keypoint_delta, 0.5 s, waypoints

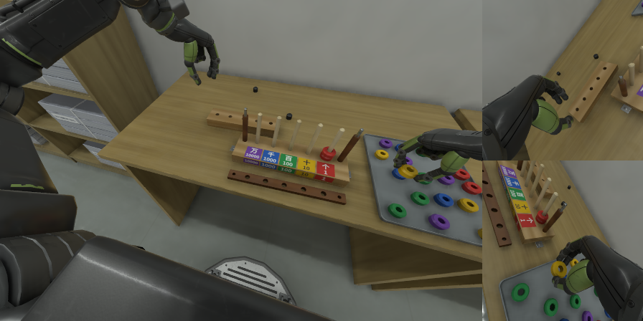R 397 327 235, -1 100 2, -40 -2 92, 28, tips 15 24 124, 24 67 125, 6 67 126, -10 40 60, -21 40 54. L -99 222 471, 2 100 2, -66 3 -75, 32, tips 15 -23 124, 24 -70 125, 6 -71 126, -10 -40 66, -21 -40 59. Base. Camera 1224, 0 78 62, 100 0 0

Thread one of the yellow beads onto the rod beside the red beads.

R432420538494499512506500485t501515496i499493498m500493498r500501498l500501497 L500500500500500501500500501t500500500i500499500m500500500l500500500 B500500500
